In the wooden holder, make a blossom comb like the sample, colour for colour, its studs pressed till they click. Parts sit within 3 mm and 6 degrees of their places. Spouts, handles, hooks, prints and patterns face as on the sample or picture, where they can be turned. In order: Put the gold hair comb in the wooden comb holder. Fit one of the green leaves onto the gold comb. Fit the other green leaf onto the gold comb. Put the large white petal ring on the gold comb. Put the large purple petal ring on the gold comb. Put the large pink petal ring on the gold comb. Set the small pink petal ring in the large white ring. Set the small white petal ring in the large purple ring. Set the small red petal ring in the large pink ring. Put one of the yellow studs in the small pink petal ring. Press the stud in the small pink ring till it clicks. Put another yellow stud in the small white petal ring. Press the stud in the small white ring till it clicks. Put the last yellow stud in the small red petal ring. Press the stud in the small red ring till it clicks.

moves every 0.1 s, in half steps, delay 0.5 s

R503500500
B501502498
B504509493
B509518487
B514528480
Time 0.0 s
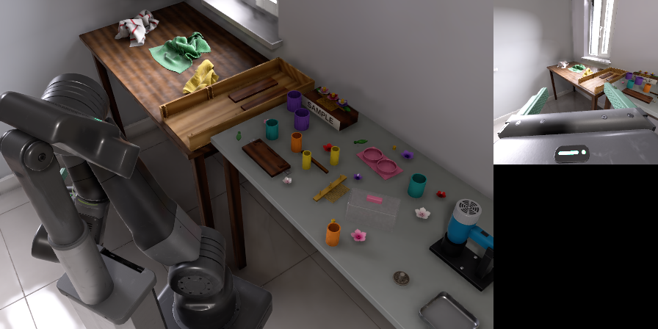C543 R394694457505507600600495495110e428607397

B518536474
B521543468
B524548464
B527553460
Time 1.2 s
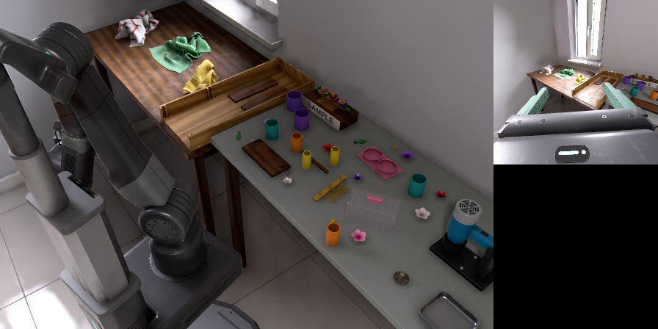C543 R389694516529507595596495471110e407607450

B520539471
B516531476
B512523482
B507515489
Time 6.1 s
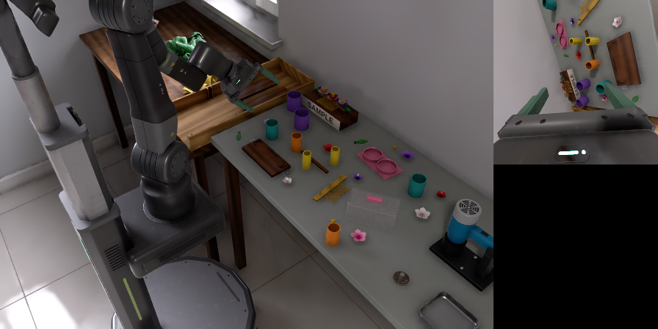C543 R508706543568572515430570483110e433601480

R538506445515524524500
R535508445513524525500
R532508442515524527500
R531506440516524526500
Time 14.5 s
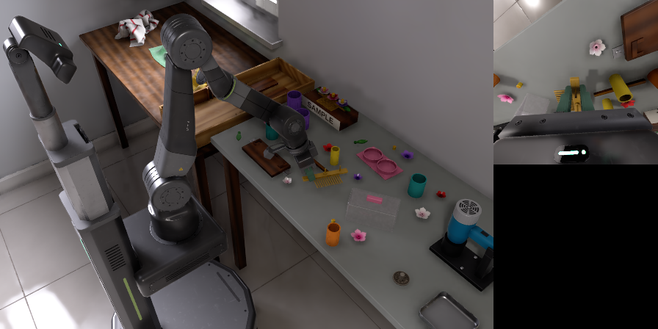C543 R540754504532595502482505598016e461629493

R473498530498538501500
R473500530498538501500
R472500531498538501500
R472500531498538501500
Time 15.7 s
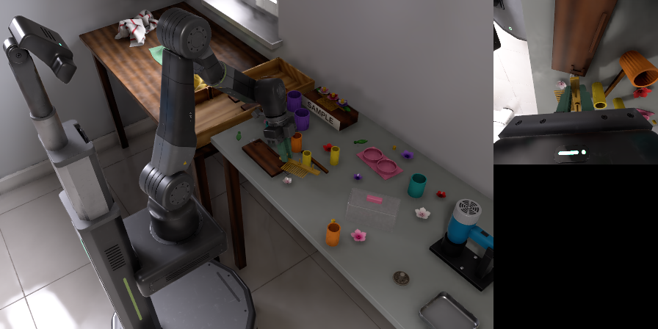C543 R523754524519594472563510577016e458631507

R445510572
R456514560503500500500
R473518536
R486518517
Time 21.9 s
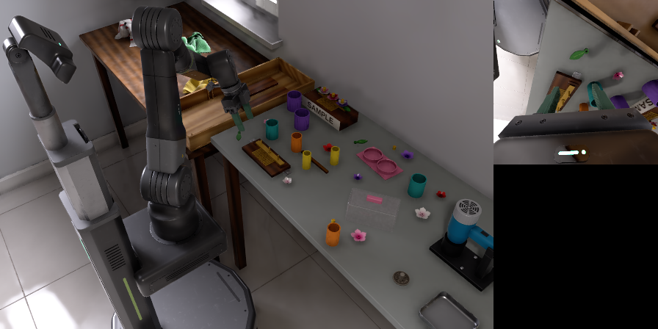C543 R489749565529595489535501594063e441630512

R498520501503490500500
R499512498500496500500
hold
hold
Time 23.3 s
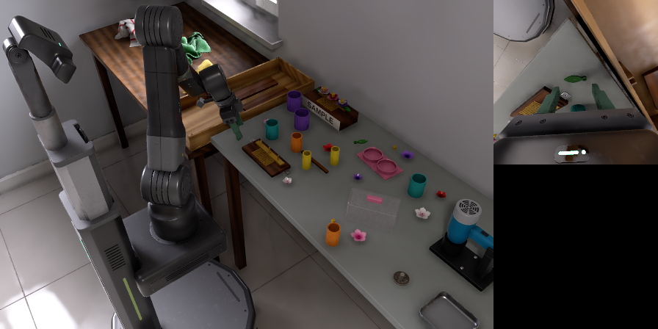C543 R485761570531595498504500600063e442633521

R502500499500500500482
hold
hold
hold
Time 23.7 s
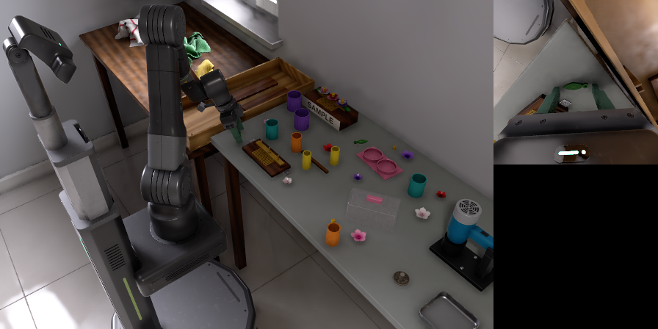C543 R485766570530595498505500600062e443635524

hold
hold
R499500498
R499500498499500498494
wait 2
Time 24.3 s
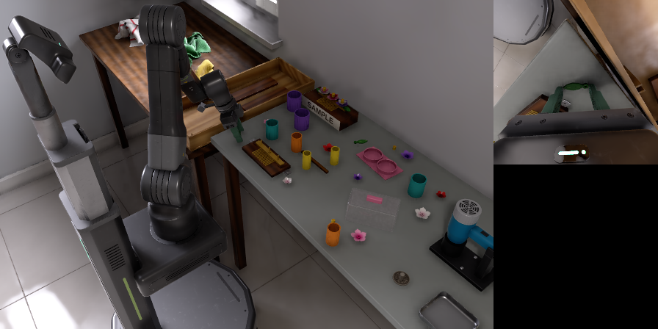C543 R485766570530595498505500600049e443635524

R502488499
R505474493501496502500
R518456478501486502500
R534448459500478500500
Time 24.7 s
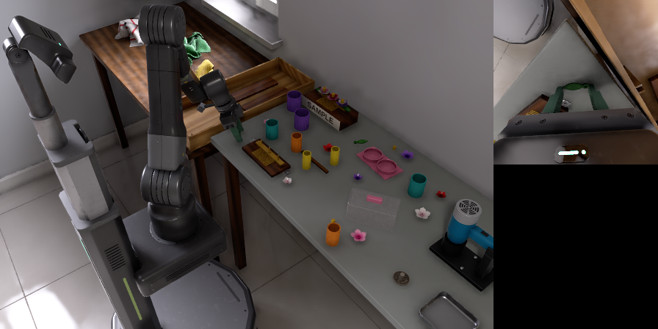C543 R485766570531595498505500600049e443635524

R549450444499474498500
R558458432499472498500
R561464426500470500500
R564470424500470500500
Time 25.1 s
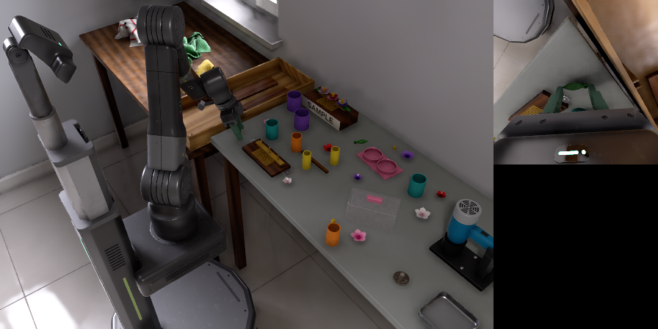C543 R486761568530595500501500600049e442632518

R567476424499470498500
R565482425499470498500
R562490425499470498500
R561498429499472498500
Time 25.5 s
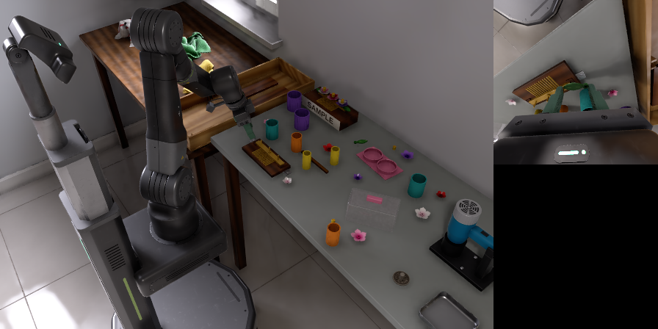C543 R498751554530595506480500598049e443628501

R551514442499476498500
R536528459500480500500
R521530478500488500500
R508522491
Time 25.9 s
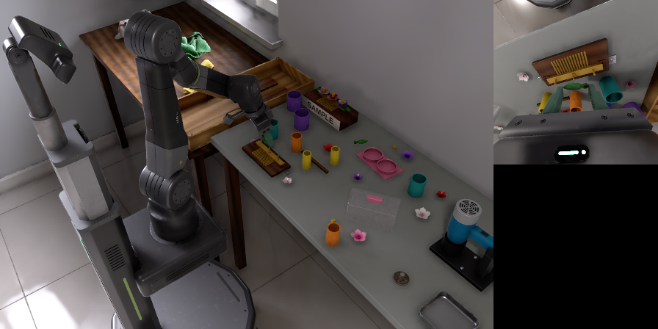C543 R512747538528595513458500591049e443626492

R500512497
hold
hold
hold
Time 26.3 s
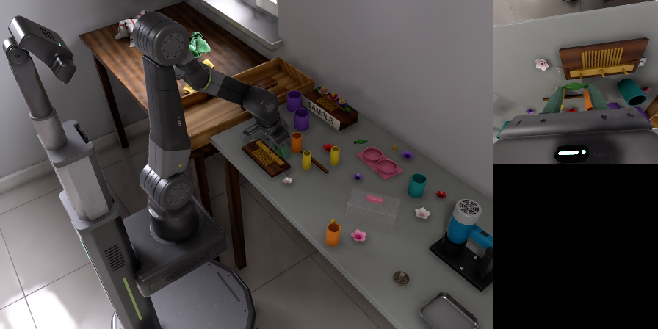C543 R520752528526595517445499584049e449627493

R500502500500498500500
R500504500500496500500
R500506500
R500508500
R499508498
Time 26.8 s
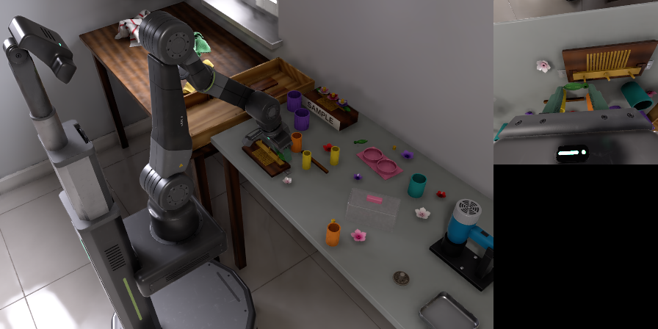C543 R520753528526595517445500584049e450627494

R499508498
R500510500
R500512500
R500512500
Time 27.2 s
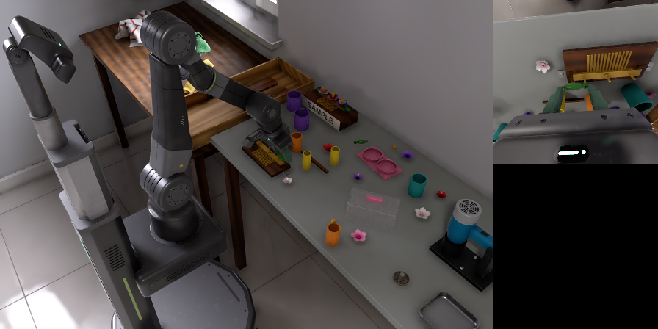C543 R521755528525595517444500583049e451628495

R500510500
R500510500
R499510498
R499508498
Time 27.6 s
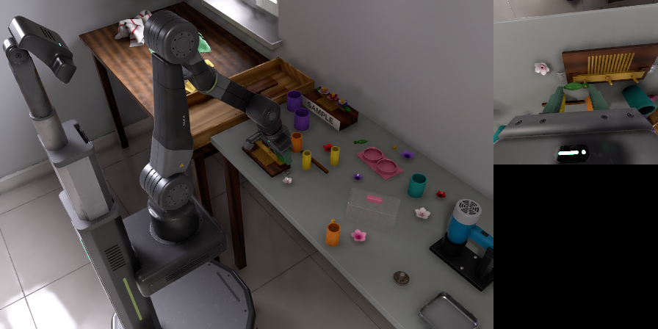C543 R521757528525595517444500583049e453628497

R499504498500500500510
R500500500500500500508
hold
hold
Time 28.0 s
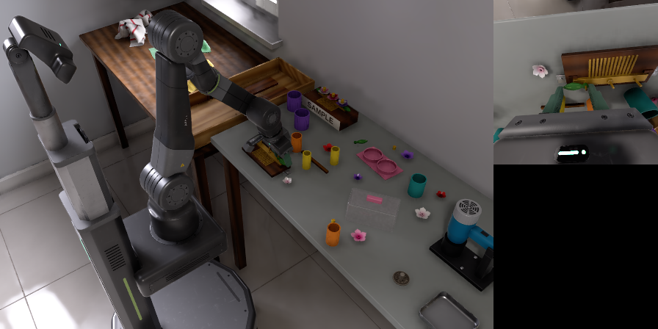C543 R521759528525595517444500583049e455629498

R499500498
hold
hold
hold
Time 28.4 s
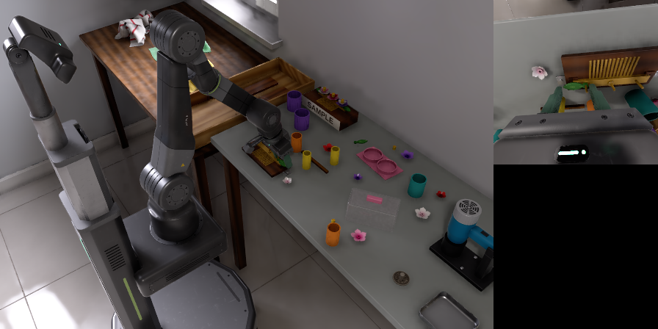C543 R521760528525595517444500583059e456629499

hold
R498484501
R501466502500500500468
R511440504500506500500
R529426510500514500500
R558438522500518500500
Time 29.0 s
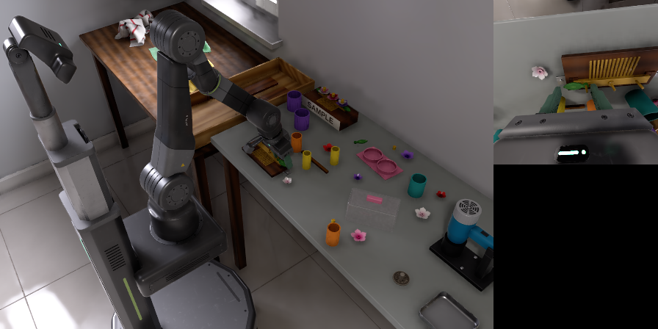C543 R521760528525595517444500583057e456629499

R583464535500520500500
R598490540500520500500
R601502541499520498500
R601508541499522498500
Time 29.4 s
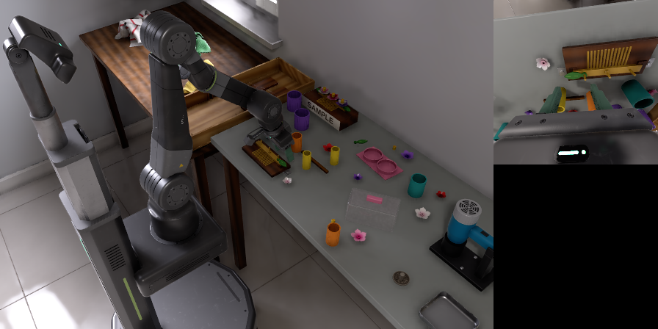C543 R523749529526595516448500585057e449627493

R601508541502522499500
R601508541502520499500
R601508541502520499500
R600512542499520498500
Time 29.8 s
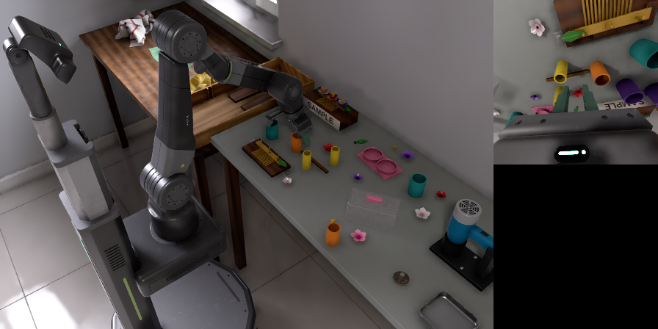C543 R543745537528595512461500592025e461631501

R597518539499520498500
R581534532502520499500
R562550524502518499500
R534548513
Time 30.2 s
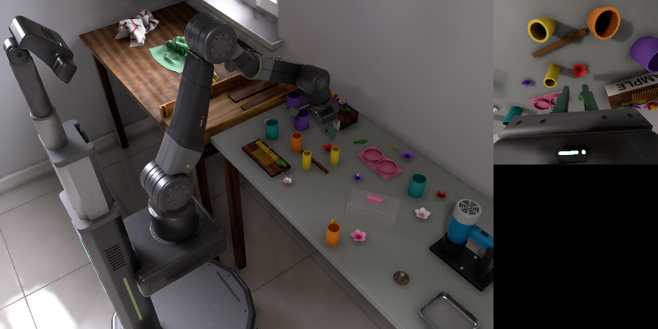C543 R566747546529595507476500597025e478640512

R512536505500504497500
R500516500
R498506501
hold
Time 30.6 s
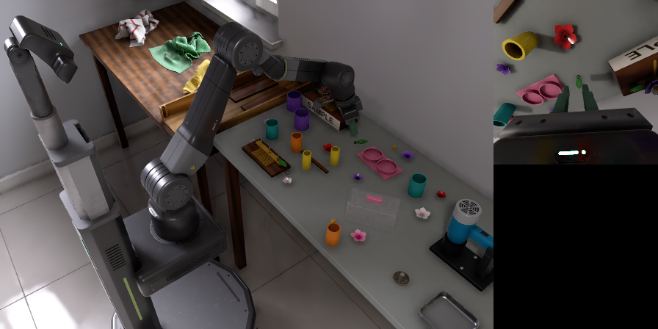C543 R584754554530595502491500600025e492652521

hold
R499504498500498500500
R500510500500494500500
R501520502500492500500
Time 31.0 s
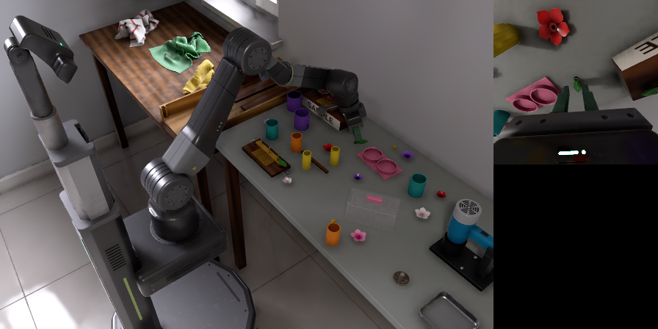C543 R586759554531595502493500600025e495655523

R501526502500492500500
R500524500
R499516498
R499506498
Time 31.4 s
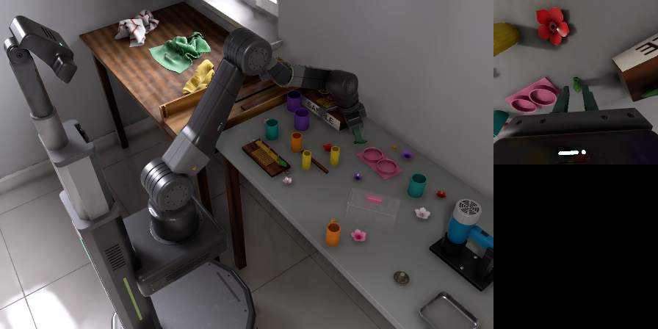C543 R586761554531595502491500600025e496655523

R499502498
hold
R499502498500500500483
hold
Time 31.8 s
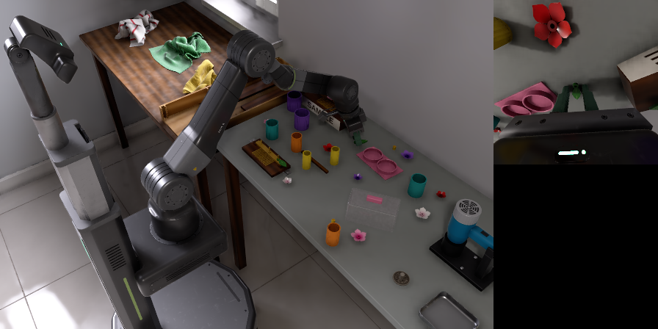C543 R586766555531595503487500599025e498658524

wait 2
R499502498
hold
R499502498500500500497
hold
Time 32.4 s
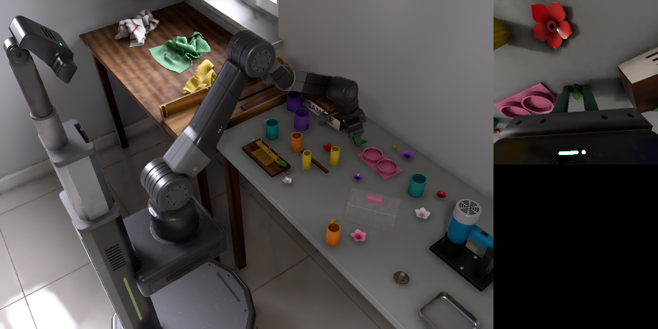C543 R586766555531595504487500599010e498658524

hold
R499490498500498500500
R494478499500494500500
R484464500500484500500
R474460500500472500500
R463460499500466500500
R455466499500464500500
R449470501500464500500
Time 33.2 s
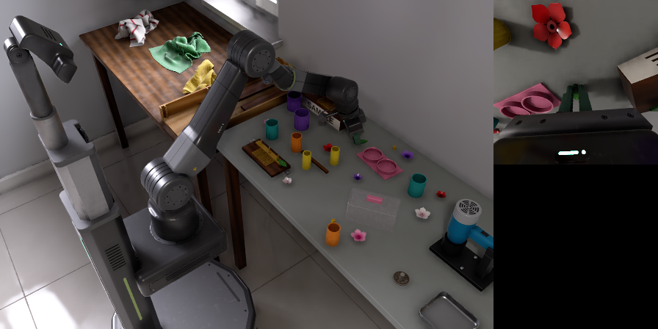C543 R586765555531595504486500599010e497656524

R446472501500464500500
R445476499500464500500
R443478498500462500500
R442480499498462501500
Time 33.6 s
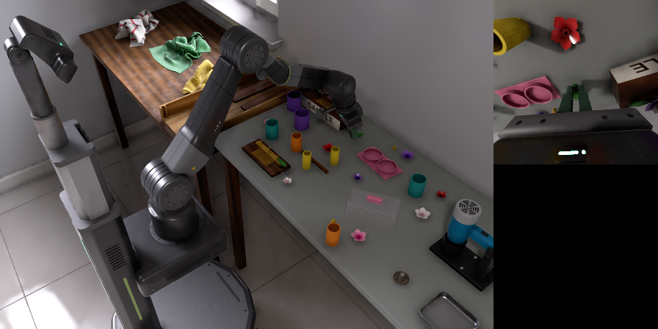C543 R581758555530595509469500595010e492651520

R442482499498464501500
R442484499501464502500
R442484499501464502500
R442484499500464500500
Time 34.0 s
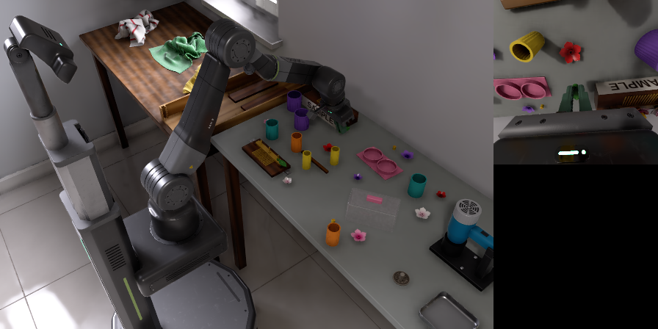C543 R570752555526595517444500583010e484644516

R441484497500462500500
R441486497500462500500
R441486497500464500500
R439486499498464501500
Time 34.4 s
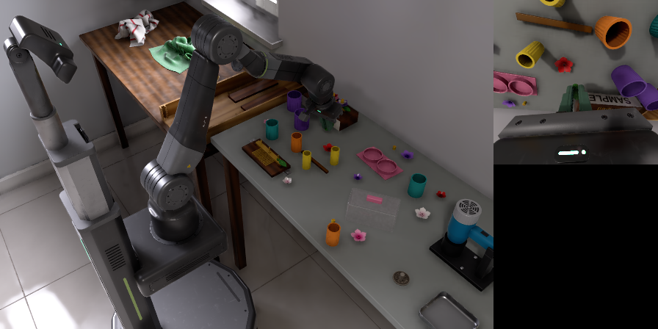C543 R558748555520595524424500564010e476639511

R438488497498464501500
R441488497500462500500
R441490497501462502500
R439492496501464502500
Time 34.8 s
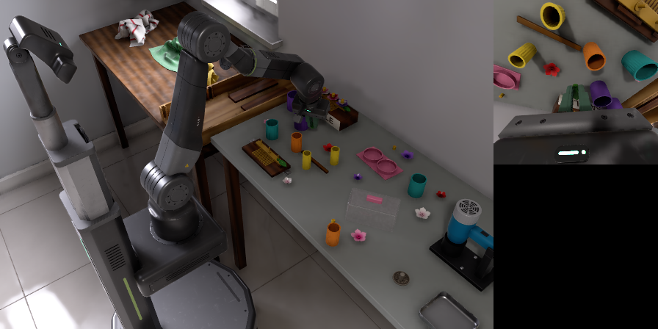C543 R545745555513595528409500541010e469635507

R439494496500464500500
R439496496500464500500
R439500496500462500500
R439506496498462501500
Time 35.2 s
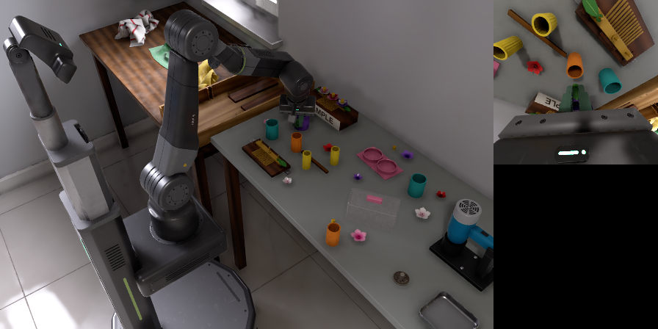C543 R532743554505595530401501514010e462632503

R442512496498464501500
R448522497500464500500
R455530496501466502500
R466532497501470502500
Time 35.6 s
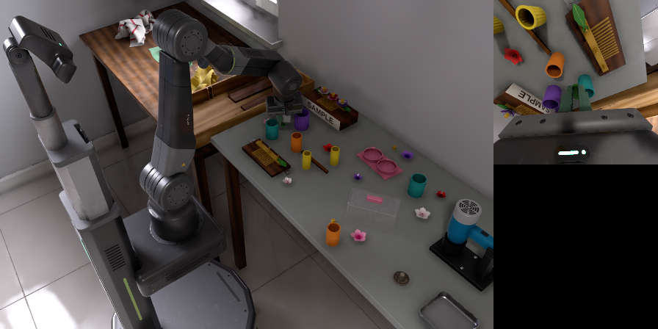C543 R518741554495595531401500483010e455629500

R479532497500476500500
R489530499500486500500
R494526499
R499514498
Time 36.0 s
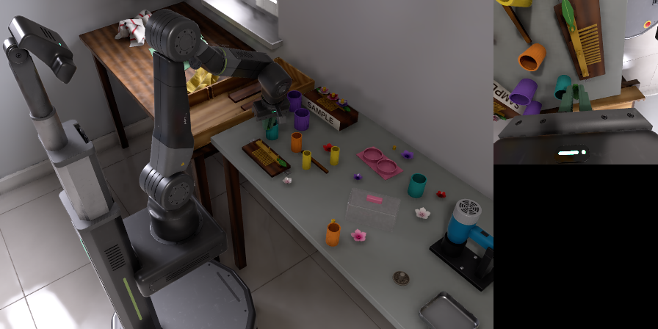C543 R507744553488595528409500460010e453629499

hold
hold
hold
R499502498
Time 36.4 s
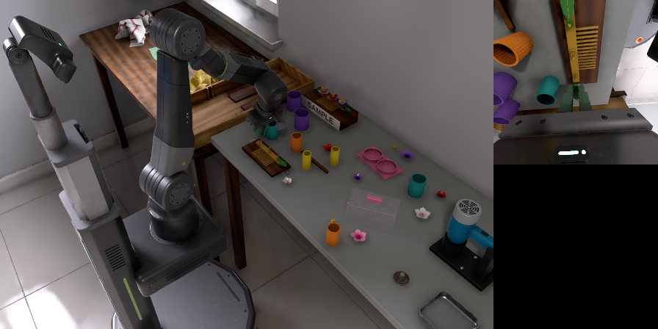C543 R502751553483595526417500444010e456630503

R499504498500502500500
R497508500
R499508498
R500508500
R500508500
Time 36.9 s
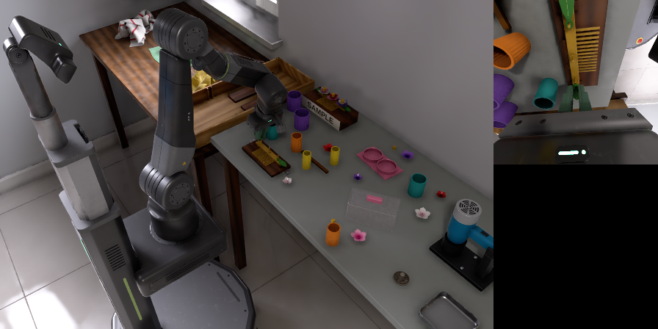C543 R502753553483595526417500444010e457630504

R499510498
R499510498
R499510498
R500510500
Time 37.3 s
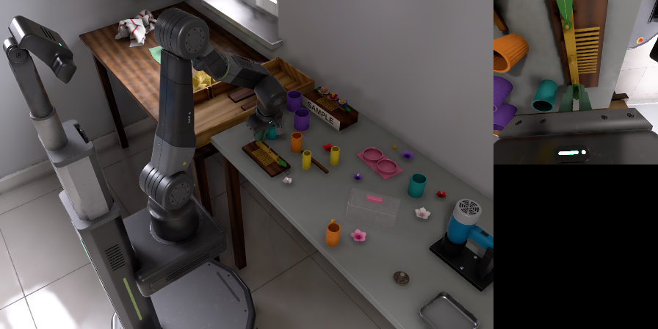C543 R502755553483595526417500445010e457631505

R500510500
R499510498
R499506498
R499504498500500500508
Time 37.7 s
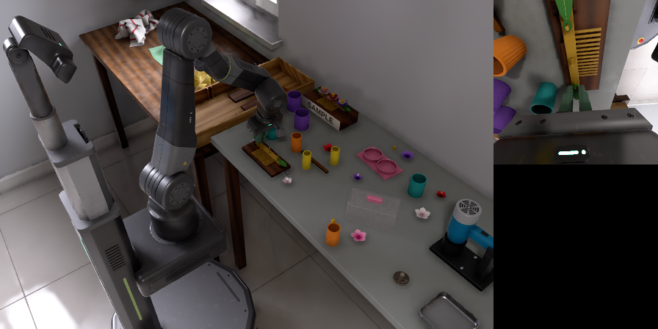C543 R502757553483595526417500445010e459631506

hold
hold
hold
hold
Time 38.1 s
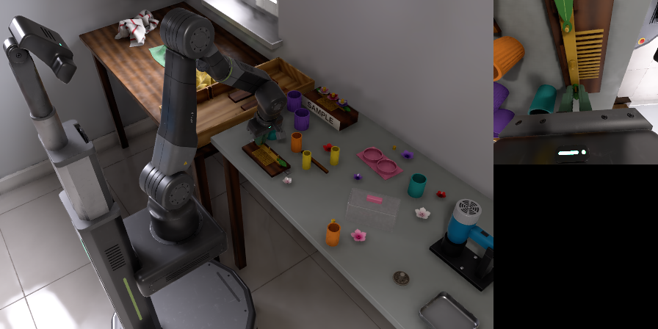C543 R502760553483595526417500445010e460632507

hold
R500482500
R503466497500502500537
R514454489500514500500
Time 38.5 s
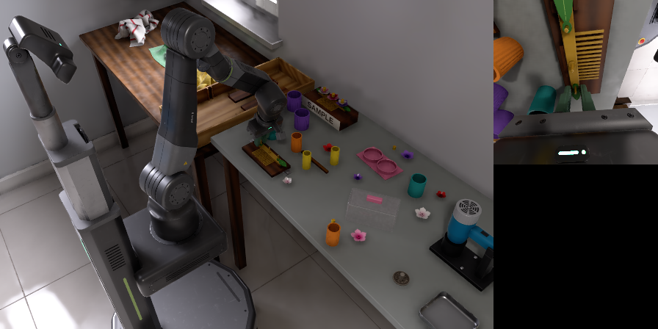C543 R502760553483595526417500445018e461632508

R529452481500526500500
R544458471500534500500
R556466464500536500500
R561476460500536500500
R562482459502538499500
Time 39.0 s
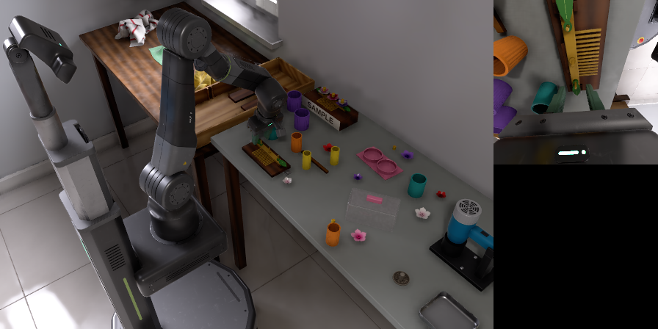C543 R502756552483595526416500446050e459631506

R564486458502538499500
R565488456502538499500
R565492456500538500500
R564494458500536500500
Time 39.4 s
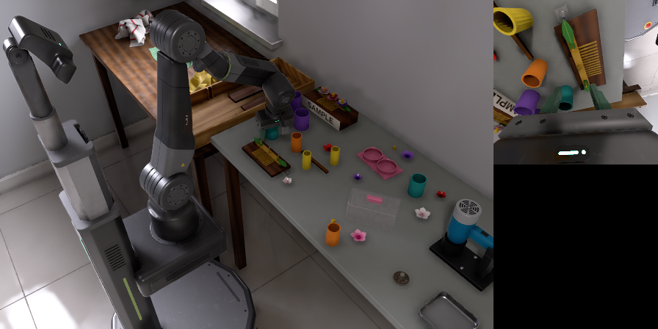C543 R513747546490595530405500469055e456629499

R564494458500536500500
R565496456500538500500
R565494456502538499500
R564496455502538499500
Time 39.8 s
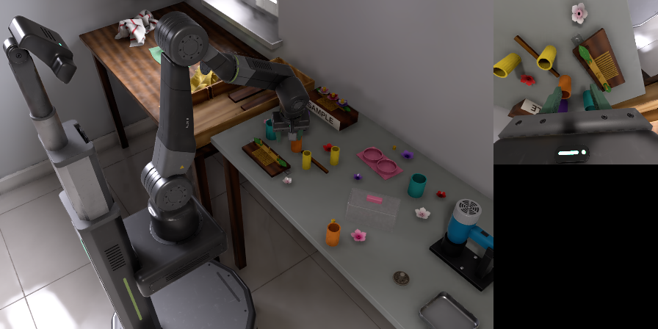C543 R528744535500595532400500501055e459629495

R564496455500538497500
R564496455499536498500
R564494458500536500500
R565494456502538499500
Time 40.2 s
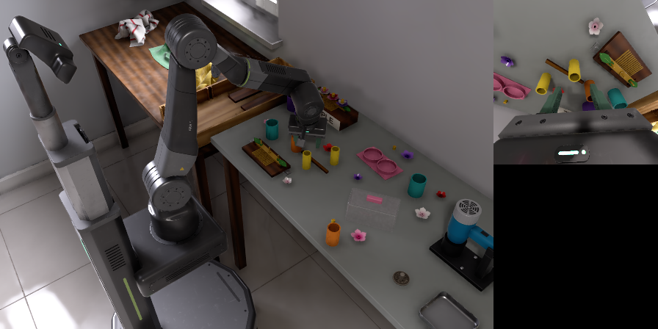C543 R541743527508595532403499525055e464630494

R564494455500538497500
R561496455499538498500
R561496455499538498500
R564494455500538497500
